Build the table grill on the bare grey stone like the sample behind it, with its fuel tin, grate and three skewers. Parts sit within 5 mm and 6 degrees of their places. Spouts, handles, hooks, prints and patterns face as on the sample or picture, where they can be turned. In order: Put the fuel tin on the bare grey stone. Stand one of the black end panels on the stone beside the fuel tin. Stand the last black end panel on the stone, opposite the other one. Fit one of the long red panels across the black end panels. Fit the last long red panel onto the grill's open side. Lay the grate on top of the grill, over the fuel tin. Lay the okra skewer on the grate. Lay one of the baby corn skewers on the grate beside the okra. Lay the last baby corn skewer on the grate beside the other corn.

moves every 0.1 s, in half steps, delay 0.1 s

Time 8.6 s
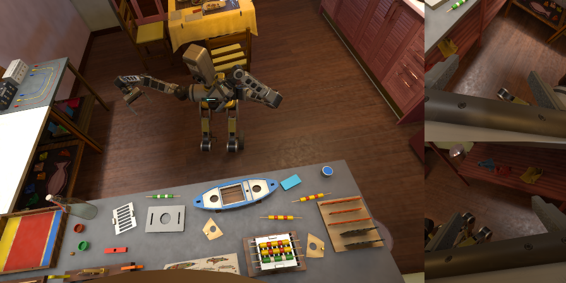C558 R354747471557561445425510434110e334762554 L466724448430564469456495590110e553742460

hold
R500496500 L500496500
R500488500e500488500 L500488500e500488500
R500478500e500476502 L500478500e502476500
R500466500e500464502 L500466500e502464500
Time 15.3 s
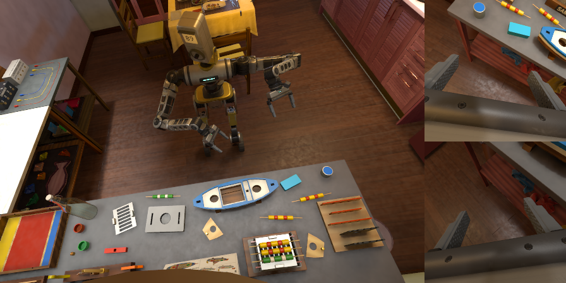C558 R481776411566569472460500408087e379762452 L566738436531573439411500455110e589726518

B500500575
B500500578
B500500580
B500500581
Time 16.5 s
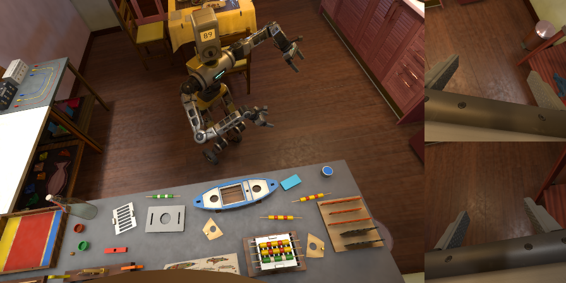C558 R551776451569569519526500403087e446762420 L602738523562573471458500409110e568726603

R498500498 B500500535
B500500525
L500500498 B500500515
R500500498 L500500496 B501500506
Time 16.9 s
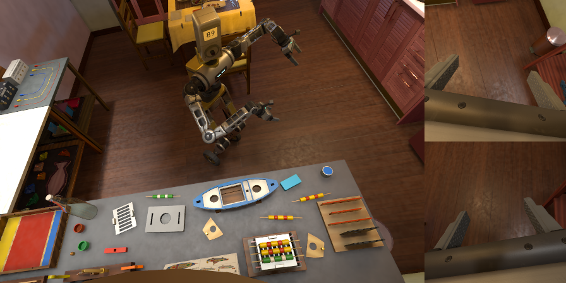C558 R558776460567569525535500406087e458762419 L602738537564573478467500406110e560726615

B505500501
R500500498 B514500499
B525500499
B535500500
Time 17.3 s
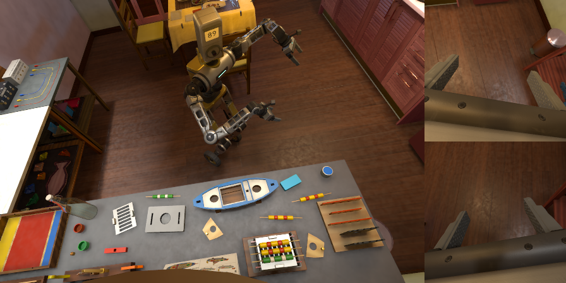C558 R561776458567569526535500406087e461762417 L605738535565573478467500405110e561726614

B544500500
B552500500
B558500499
B563500499
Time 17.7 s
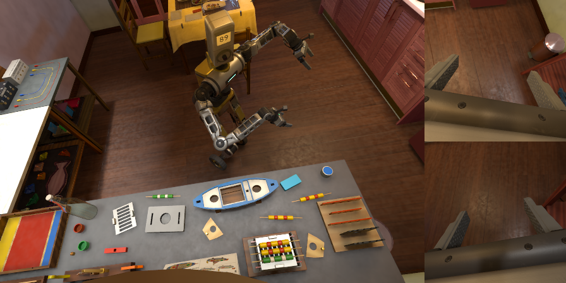C558 R577776445567569526535500406087e475762406 L621738522565573478467500405110e576726602

B566500499
B567500499
B567500499
B565500499
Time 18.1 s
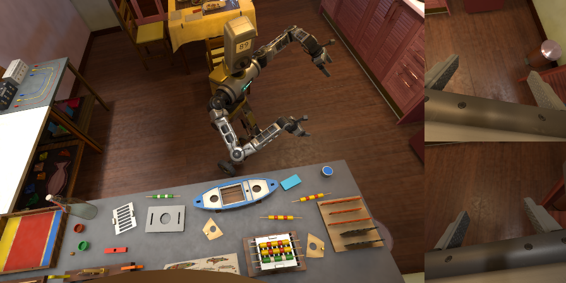C558 R599776426567569525535500406087e497762388 L643738503564573478467500406110e598726584

B562500499
B557500499
B550500500
B542500500
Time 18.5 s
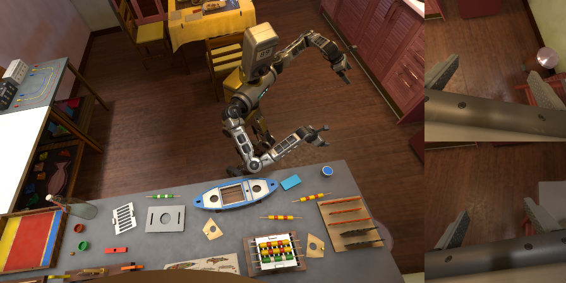C558 R620776409567569525535501406087e518762370 L664738486564573478467500406110e620726566

L498498502 B534500499
B525500499
B515500500
B505500499
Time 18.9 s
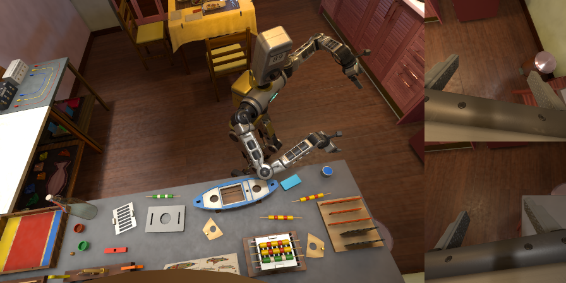C558 R630776400567569525535501406087e530762360 L675738477564573478467500406110e632726556

B500500490
B499500477
R498500498 L500500496 B500500462
B500500450
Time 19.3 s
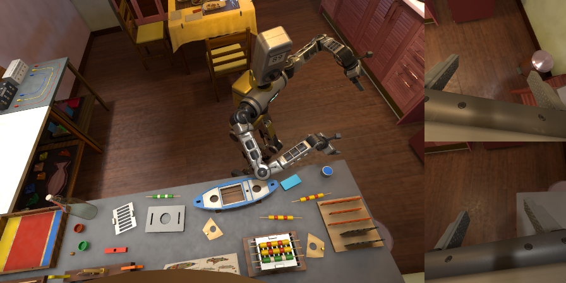C558 R627776396569569522530500405087e527762360 L675738470563573474462500407110e635726552

R498500498 B500500440
B501500433
R500500498 L500500498 B501500428
B500500427
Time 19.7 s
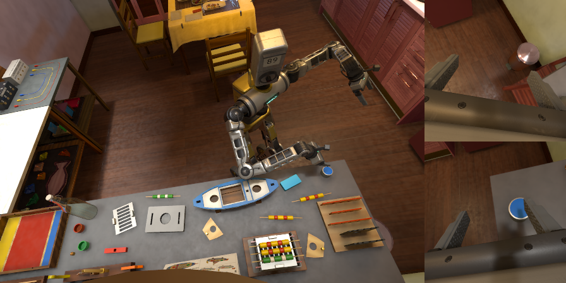C558 R610776379572569509512500401087e507762362 L672738443557573463446500416110e648726532

B500500429
B500500434
B500500442
L500500502 B500500453
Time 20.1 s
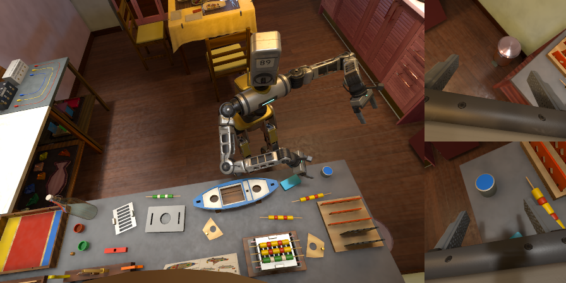C558 R589776364572569494491501400087e484762369 L662738413548573452429500429110e658726505

B500500466
B500500479
R502500502 L502500502
R504500502
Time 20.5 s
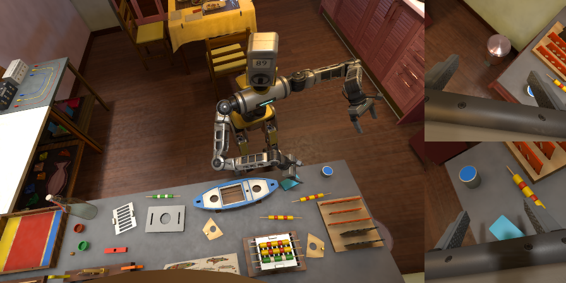C558 R579776359571569487481501402087e473762375 L656738402544573448423500436110e661726491

hold
L500500500
hold
hold
R520508506500496500497
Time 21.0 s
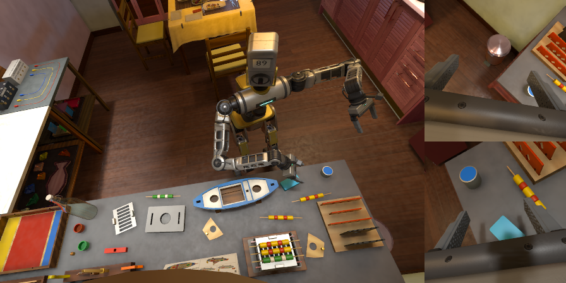C558 R579776359571569487482500402087e473762375 L657738402544573448423500436110e661726491

R540516511500490500497
R562524517500484500500
R578528521500482500500
R586532523500480500500
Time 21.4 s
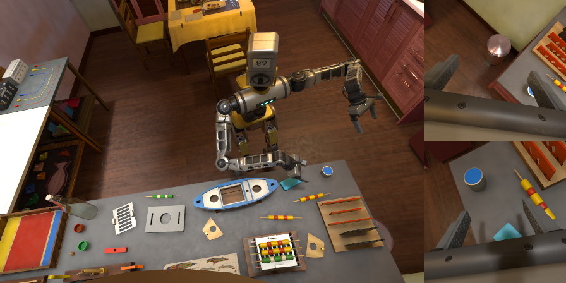C558 R587779362572569492489500401084e480763375 L657738402544573448423500436110e661726491

R588534523498480500500
R584532523498480500500
R576530521500482500500
R560522515500486500500
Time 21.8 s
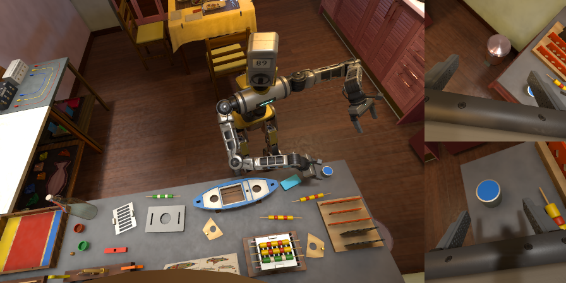C558 R606786367572570503504500400084e497764377 L657738402544573448423500436110e661726491

R540516511500490500500
R520508506
hold
hold
